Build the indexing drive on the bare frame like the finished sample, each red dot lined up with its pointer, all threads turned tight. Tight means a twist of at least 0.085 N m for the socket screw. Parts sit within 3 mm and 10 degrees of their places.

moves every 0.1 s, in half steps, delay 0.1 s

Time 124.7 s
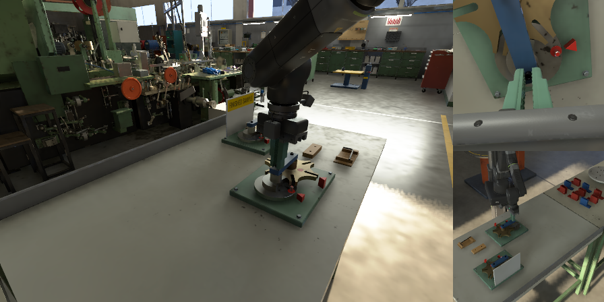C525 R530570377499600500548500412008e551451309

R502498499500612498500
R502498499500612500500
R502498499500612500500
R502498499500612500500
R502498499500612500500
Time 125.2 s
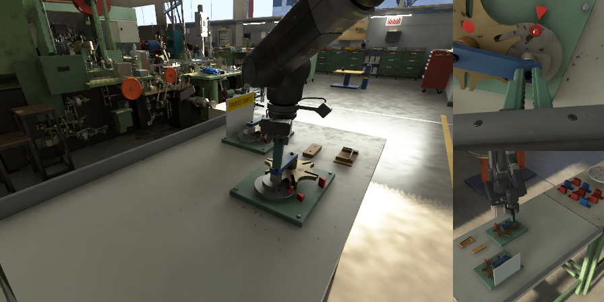C525 R530570377500600500458500409008e551451309

R502498499500612500500
R502498499500612500500
R502498499500612500500
R502498499500612500500
R502498499500612500500
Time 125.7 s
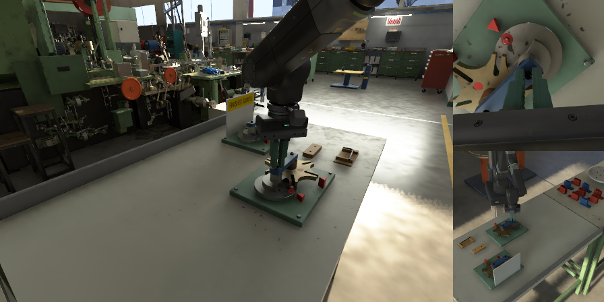C525 R530570377500600500400500501008e551451309

R502498499500612500500
R502498499500612500500
R502498499500612500500
R502498499500612500500
R502498499500612500500
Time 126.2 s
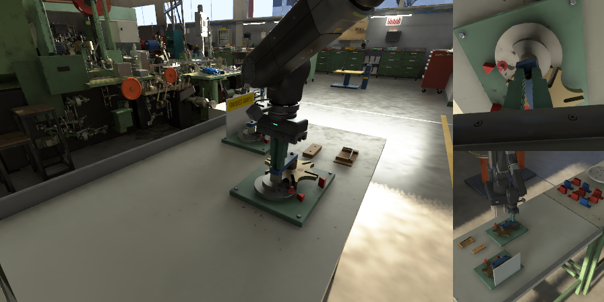C525 R530570377500600500442500582008e551451310

R502496499500612500500
R502496499500612500500
R502496499500612500500
R502496499500612500500
R502496499500604500510
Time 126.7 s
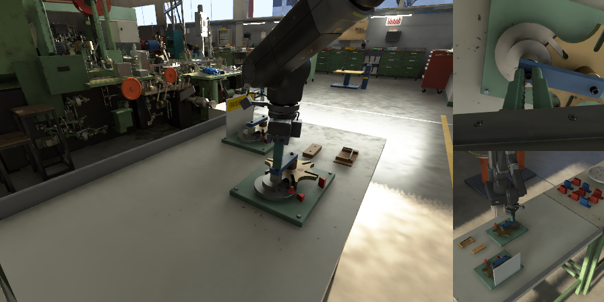C525 R530570377500600500551500586008e551451310

R502498499500566500508
R502498499500524500500
hold
hold
hold
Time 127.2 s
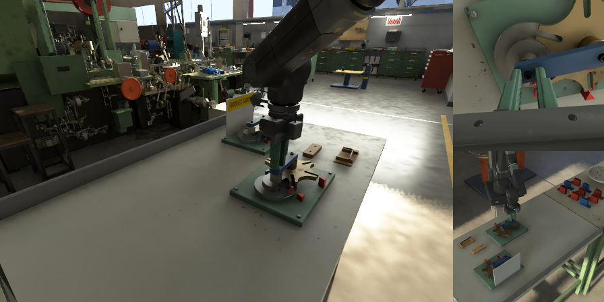C525 R530570377500600500574500568016e551451310

R500500498500492500500
R500500498500454500500
R500498498500412500500
R500498498500392500500
R500498498500388500500
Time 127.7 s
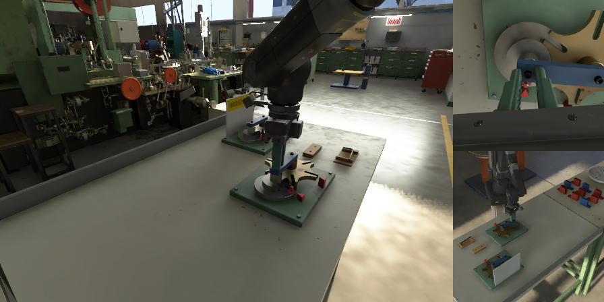C525 R530570377500600500528500596016e551451310

R500498498500388500500
R500498498500388500500
R500500498500388500500
R500500498500388500500
R502498499500388500500
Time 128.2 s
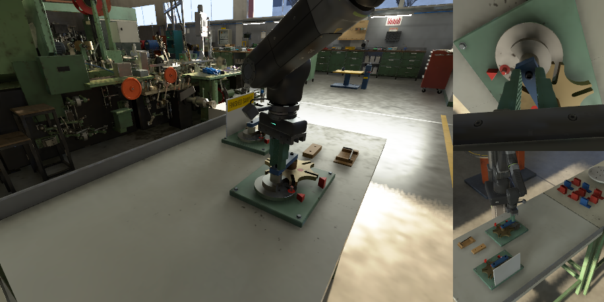C525 R530571377500600500439500579016e551451310

R502498499500388500500
R500498498500388500500
R500500500500388500500
R500498500500388500500
R502498499500388500500
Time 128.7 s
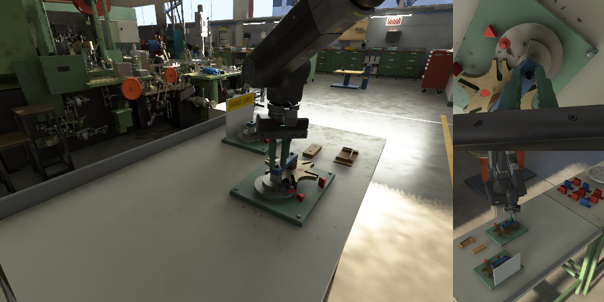C525 R530571377500600500401500487016e551451309

R500498498500388500500
R500500498500388500500
R500500498500388500500
R500498498500390500500
R500498498500390500500
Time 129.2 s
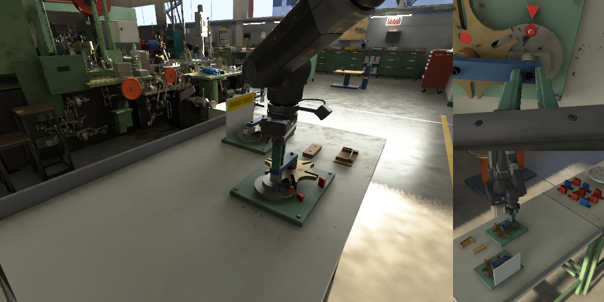C525 R530571377500600500461500408016e551451310

R500498498500388500500
R502498499500388500500
R502498499500388500500
R500500498500388500500
R500500498500388500500
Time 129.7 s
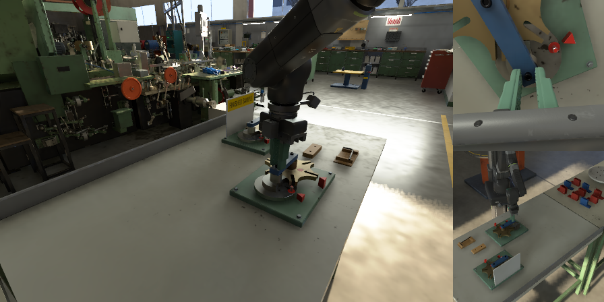C525 R530570377500600500568500426016e551452310

R500498498500388500500
R500498498500388500500
R500498498500388500500
R500498498500396500500
R500498498500434502500
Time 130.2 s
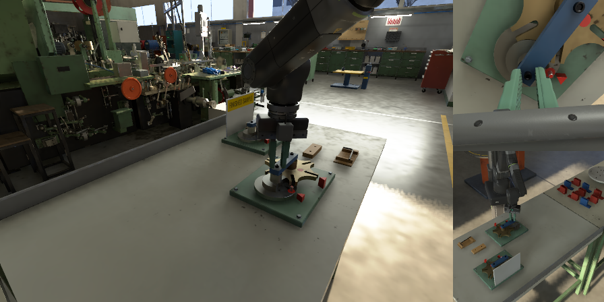C525 R530570377501600500598499519016e551452310

R502500499500476502500
hold
R500498498502500500483
hold
R500498498
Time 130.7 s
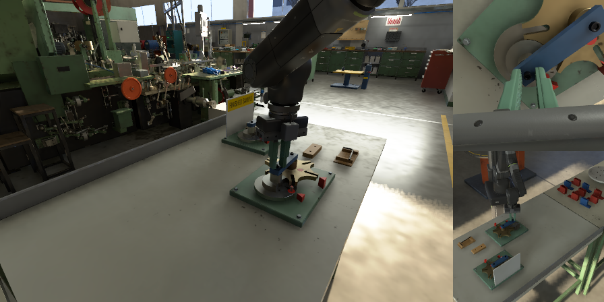C525 R530570377500600500595500530016e551451310

hold
hold
hold
R502500499500546500500
R502500499500594500500
R502500499500612500500
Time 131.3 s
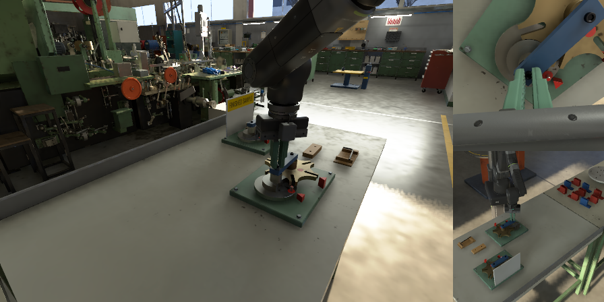C525 R530570377500600500600500508008e551451309

R502500499500612500500
R502500499500612500500
R502500499500614500500
R502500499498614500500
R504500499500614500500
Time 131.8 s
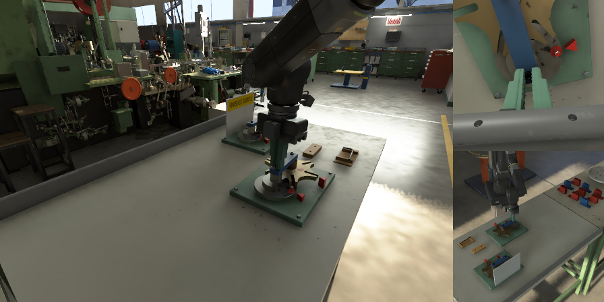C525 R530570377500600500557500418008e551451309

R504500499500614500500
R504500499500612500500
R504500499500612500500
R502500499498612500500
R502498499498614500500
